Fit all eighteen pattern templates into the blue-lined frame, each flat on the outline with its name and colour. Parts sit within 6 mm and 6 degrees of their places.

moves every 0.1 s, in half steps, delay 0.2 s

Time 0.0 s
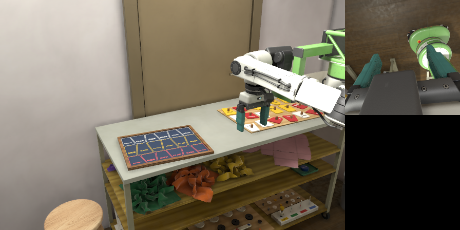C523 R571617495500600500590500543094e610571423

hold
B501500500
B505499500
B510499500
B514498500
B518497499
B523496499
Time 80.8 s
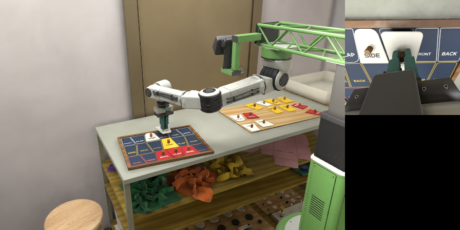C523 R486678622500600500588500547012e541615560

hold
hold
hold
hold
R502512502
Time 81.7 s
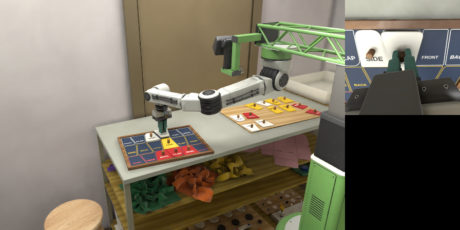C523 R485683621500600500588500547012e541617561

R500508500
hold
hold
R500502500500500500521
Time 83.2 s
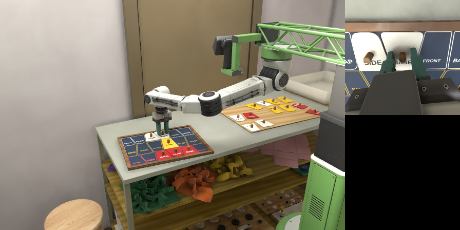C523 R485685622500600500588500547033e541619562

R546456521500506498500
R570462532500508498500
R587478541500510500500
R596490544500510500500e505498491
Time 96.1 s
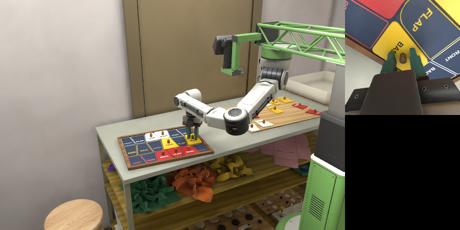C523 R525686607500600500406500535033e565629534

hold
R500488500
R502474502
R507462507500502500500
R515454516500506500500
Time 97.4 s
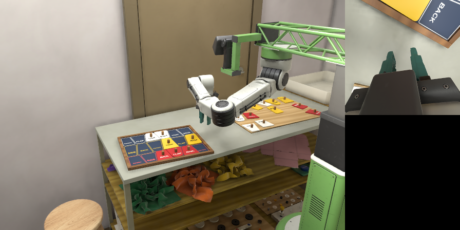C523 R546673629499600500419500558033e553624545

R578500575500528500500
R578498577502526500500
R578498577502526500500e459508615
R580500575500526500500e464504625
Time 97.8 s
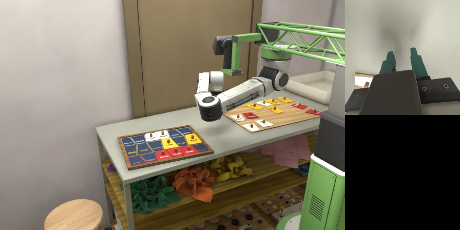C523 R563673645500600500432500573033e542626563

R580500575500526500500e471498632
R582500575500528498500e476474637
R582500573500528498500e486470638
R582500573502526500500e502488635
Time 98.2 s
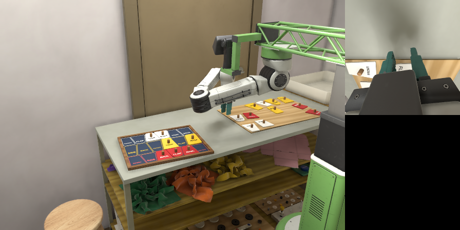C523 R580673661500600500448500585033e534627590

R582498573502526500500e516500633
R584498572500526500500e526502632
R584500572500526500500e538502628
R583500570502528500500e544496619
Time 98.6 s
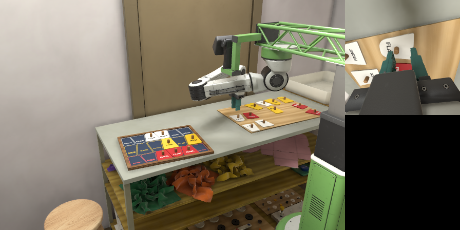C523 R598673677500600500466500594033e534623620

R583500570502528498500e553496611
R583498570500526498500e561496606
R585498570500526500500e566494601
R585500568502526500500e571494592
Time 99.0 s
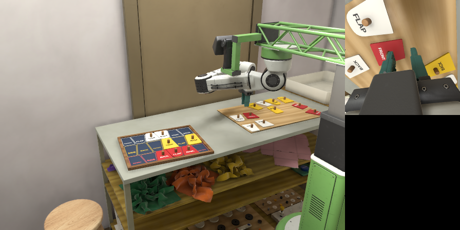C523 R616673692500600500485500599033e544623647

R585500568502526500500e571490584
R585498568502526500500
R587498568502528500500
R587500566500528500500
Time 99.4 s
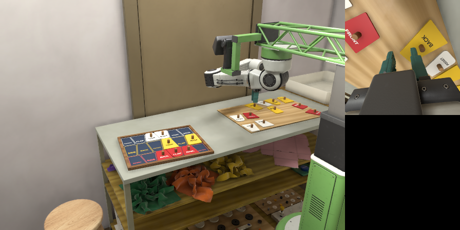C523 R634673707500600500505500600033e559621667

R587502566500526500500e584488558
R587502566502526500500e589486553
R587506566502526500500e592490547
R584512562502526498500e591496539
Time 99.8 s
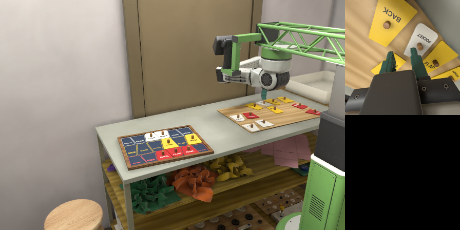C523 R653673721500600499525501597033e578619682

R573516554502522498500
R557518542502518500500
R536516527502512500500
R517510516
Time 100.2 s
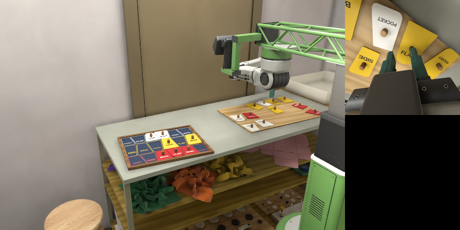C523 R670676733500600500541500591033e597618691

R503504508
R500502502500500500500
hold
hold
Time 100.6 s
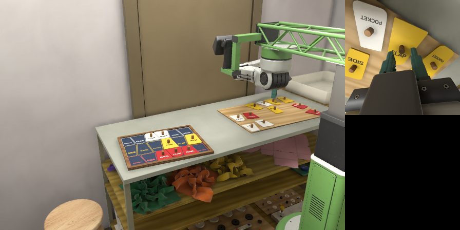C523 R674678736500600500545500589033e604619692

R500498498
hold
R500504500
R500514500
R500524498
R500530498
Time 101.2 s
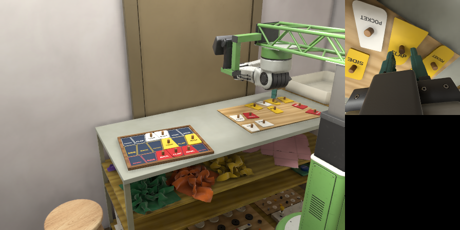C523 R674679736500600500545500589033e604619692

R500528500
R500518500
R500510500
hold
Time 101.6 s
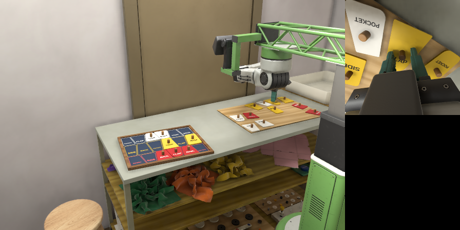C523 R674685736500600500545500589033e604623692

hold
hold
hold
R500498500500500500467
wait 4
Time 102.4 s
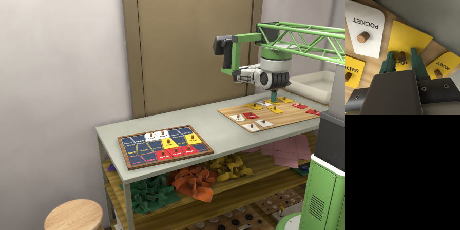C523 R674686736500600500545500589033e604623691

hold
hold
hold
hold
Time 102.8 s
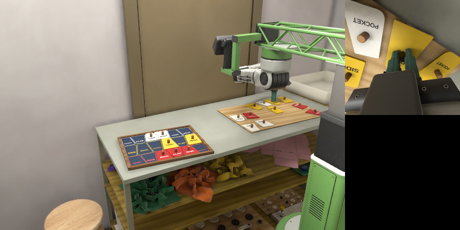C523 R674686736500600500545500589013e604623691

hold
R500488498e498488502
R500476498e496484503
R493462495e488478502
R482454487
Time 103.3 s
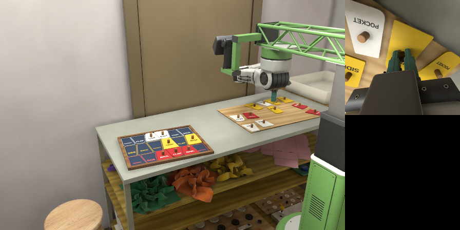C523 R674685736500600500545500589012e604622692

R459454468500502500500
R438462451
R422476439500504500500e408492467
R415490432e403496458
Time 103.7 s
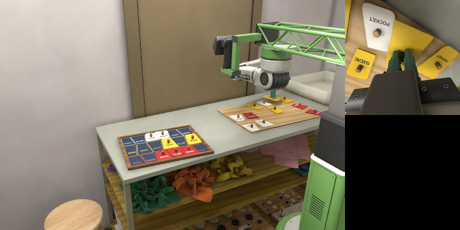C523 R669676733500600500545500589012e598618691

R411498431498502500500
R412500428498502500500
R412502428498504500500
R412500428498504500500e415502432
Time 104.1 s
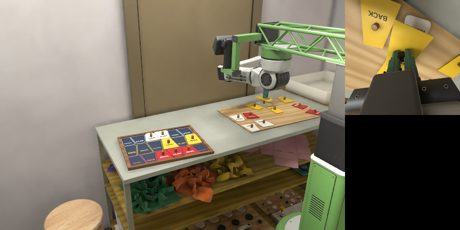C523 R652673719500600501547499588012e577618682

R411500431498504500500e418500425
R413500430e421498419
R412502428498502500500e426500412
R412500428498504500500e429498404
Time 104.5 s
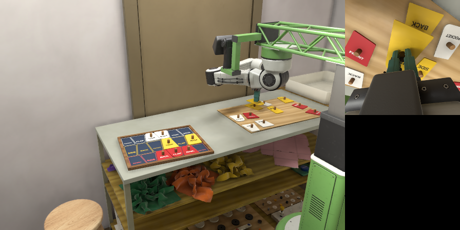C523 R633673704500600501550499587012e559619667

R413498430e434498397
R413498430500504502500e441496390
R414500428e448494382
R415500430498502500500e453490374
